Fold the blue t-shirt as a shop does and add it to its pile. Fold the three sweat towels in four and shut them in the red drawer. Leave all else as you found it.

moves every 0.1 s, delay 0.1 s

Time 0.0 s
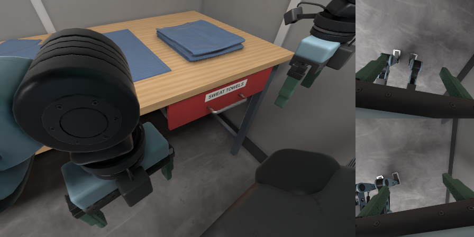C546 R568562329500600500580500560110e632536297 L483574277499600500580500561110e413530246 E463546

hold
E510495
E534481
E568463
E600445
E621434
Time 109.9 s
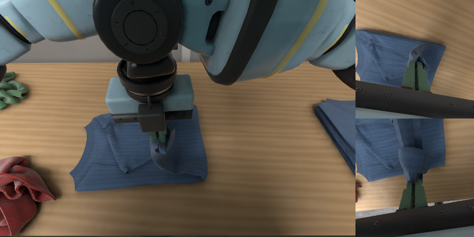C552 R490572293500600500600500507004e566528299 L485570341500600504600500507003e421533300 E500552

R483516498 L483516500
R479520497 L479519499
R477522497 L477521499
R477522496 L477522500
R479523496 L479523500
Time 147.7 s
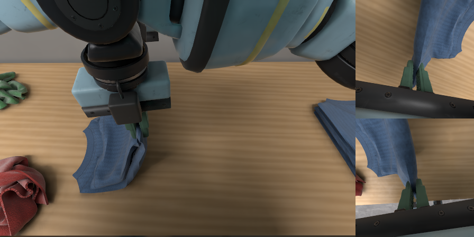C552 R483566293500600500599500515007e559525299 L476565339500600500401500486009e414529297 E500552

R500488500e498497500 L500487500501500500500e503503501
R500482500e497493499 L500481500e505497500
R500477500501500500500e497488498 L500476499e506491499
R500473500e497484496 L500472500e507486498
R500474499e498482496 L500474500501500501500e507484497
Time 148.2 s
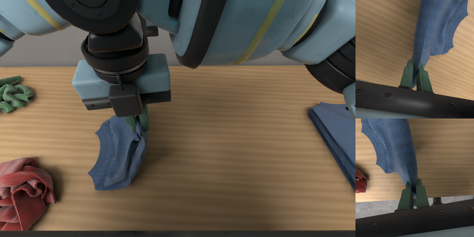C552 R483564296500600501599500515007e558529301 L476563342500600501401500486009e417536300 E500552

R500475499e499480495 L500474500e506481496
R500476500501500500500e499480494 L500475499e505480495
R500476500e499479493 L500476500e505479494
R500477499e500478492 L500477500e505479493
R500478500e500479492 L500477499501500500500e505479492
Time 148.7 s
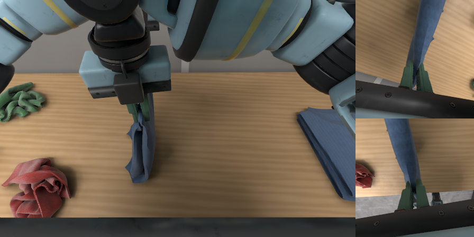C552 R483565303500600502599500515007e557532304 L476564348500600502401500486009e420539304 E500552

R500477500e500479491 L501476499e506478491
R500479499e500480489 L501479500e507478490
R500480499e500480488 L500480500e509479489
R500481500e499482486 L499481500e510480488
R500484501e499486485 L500486501499500500500e512481486
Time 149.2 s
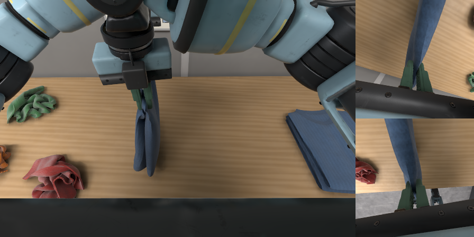C552 R483568314500600502599500514007e557535309 L476565359500600503401500486009e424541310 E500552

R500491501499500500500e499490484 L500494501e514484485
R500498501498500500500e498500489 L500502501499500500500e512495490
R500503501e498506496 L500506502499499500500e507503497
R500505501499500500500
L500496501500500500500
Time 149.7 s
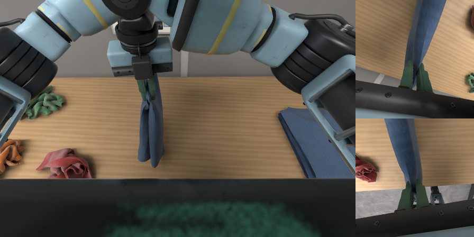C552 R483573322500600499599500514007e557541313 L476573368500600499401500485009e429545313 E500552

hold
R500497499 L500497498
hold
hold
hold
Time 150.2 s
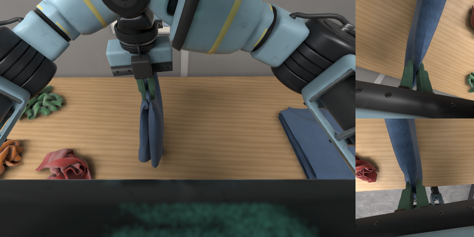C552 R483572322500600500599500515007e556540313 L476571368500600500401500485009e429544313 E500552

R500499499
hold
hold
R503498501500498500500 L500498500500498500500
R508497503500495499500e507493500 L501497500501495499500
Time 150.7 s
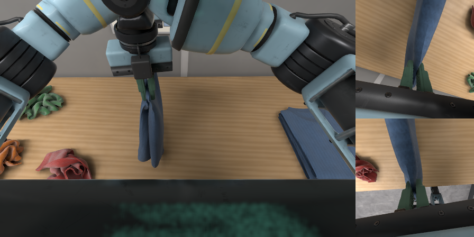C552 R484572322500600500599500516007e557540313 L476571368500600500401500484009e429544313 E500552

R513496505501492499500e513486500 L502496500501492499500e496493500
R517495507501489499500e517483499 L502495500501489498500e494488499
R519495508501488498500e518482498 L502494501501487498500e495488499
R520495508501487498500e518481497 L502494501501487498500e495489499
R520496508501487498500e518483497 L502496500501488498500e495490499
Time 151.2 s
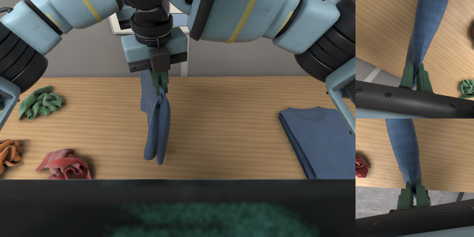C552 R493570326503600502594497535007e566531312 L477569368503600502406503465009e427539313 E500552

R520494508501488498500e517483496 L502495500501488498500e496492499
R519494509501488498500e516483495 L502494500501487498500
R519496509501487498500e515488496 L503495501501487498500
R519495510501487498500 L503495502501487498500
R520495512501488498500 L504496502501487498500
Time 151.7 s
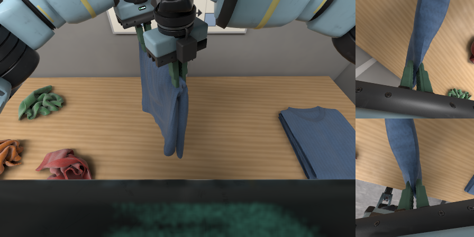C552 R504567331506600504583493556007e574525310 L478567368506600505417507444009e425537313 E500552

R519495514502488498500 L505496502502488498500
R519496515503488497500 L507496503503489497500
R519496516505489496500 L508496504504489496500
R520496518506489496500 L508496505505489496500
R519496519506489497500 L508496506506488497500
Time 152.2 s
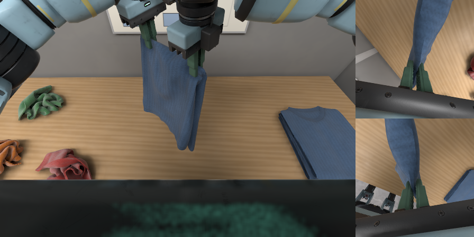C552 R515565340510599514567483573007e581524308 L483564370510599514433517428009e425538313 E500552

R519497520506489497500 L509496507506489497500
R519497521506489496500 L510496507505489496500
R519496521505490496500 L510497506505489496500
R518496521505490497500 L509497506506489496500
R519497522506489497500e513497495 L509496506506489497500
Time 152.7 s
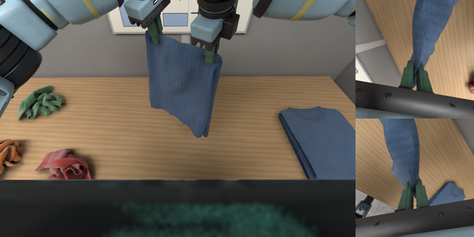C552 R526563352512596525550472582007e588524306 L488563374512596526451529418008e426538313 E500552

R519497522506489496500 L509496507505489497500
R518496521506489496500 L510496507505489496500
R517497521506489497500 L510497507506489496500
R517497522506489497500 L510497507506489496500
R516497523506489497500 L510497508506489497500
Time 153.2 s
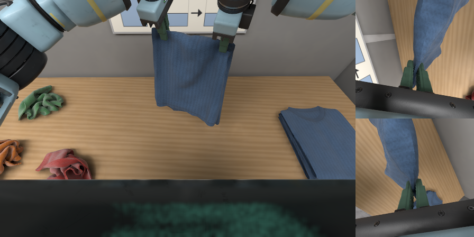C552 R535562362512592537532461587007e594524304 L492561377512592537468539413008e429538313 E500552

R515497524506490497500 L510497508506489498500
R514497524507490498500 L509497509507490498500
R513498524508490500500 L510498509508490499500
R511498525508490500500 L510499509508490500500
R511498526508490500500 L510498510508490500500
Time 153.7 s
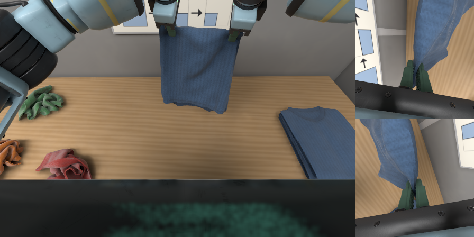C552 R542561376506587550514450585007e599527302 L498560382506586550486551415008e434538313 E500552

R510498526509490500500 L510498510508490500500
R510499526509490500500 L509499510508490500500
R510499526508490500500 L510499510508490500500
R510498526508490500500 L510499510508490500500
R510498526508490501500 L510499510508490500500
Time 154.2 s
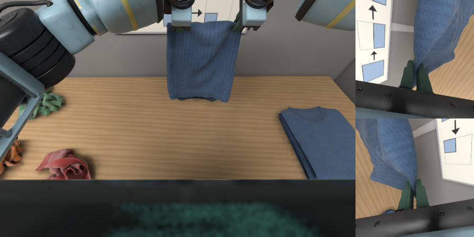C552 R548560390496578562498438578007e603532301 L503560388495578562501562422008e443537313 E500552

R510499526509490500500 L510498510508490499500
R510498525509490500500 L510498510508490499500
R509498525508490500500 L510498509508490500500
R508499521507492500500 L508499507507492500500
R506499515505494500500 L506499506506494500500
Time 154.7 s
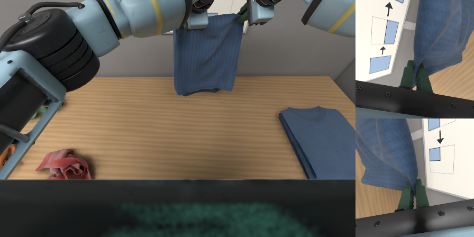C552 R553560403484569571485427567007e604536301 L508559393484569571514573433008e455537311 E500552

R503499508503497500500 L503499503504496500500
R500499503
R499500500501500500500
hold
hold
